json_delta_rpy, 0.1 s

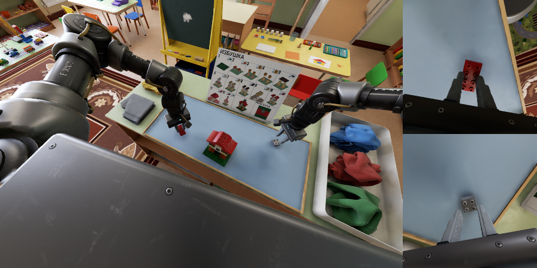R 548 -246 72, 0 0 -100, 86 52 0, 30. L 445 249 61, 0 0 -100, -72 69 0, 25. Base. Camera 128 22 661, 47 16 -87, 33 -95 0

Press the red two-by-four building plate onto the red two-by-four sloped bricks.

{"left": {"position": {"x": -3.3, "y": -19.9, "z": 15.0}, "rotation": {"roll": 0.0, "pitch": 0.0, "yaw": -5.5}, "grip": 0.14}}
